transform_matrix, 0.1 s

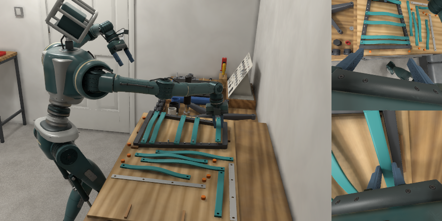R 625 -458 874, 11 -11 -99, 69 -70 16, 26. L 323 -36 1160, 26 -54 -80, -86 -51 7, 110. Base. Camera -603 -1615 1641, 56 74 -38, 80 -60 3
right matrix: 0.711 0.694 0.115 0.625 0.703 -0.702 -0.111 -0.458 0.003 0.160 -0.987 0.874; gripper: 0.026
left matrix: 0.440 -0.860 0.258 0.323 -0.670 -0.506 -0.544 -0.036 0.598 0.067 -0.799 1.160; gripper: 0.110
base: 0.000 0.000 0.000

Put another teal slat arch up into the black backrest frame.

right matrix: 0.712 0.693 0.114 0.625 0.702 -0.703 -0.113 -0.459 0.001 0.160 -0.987 0.868; gripper: 0.000
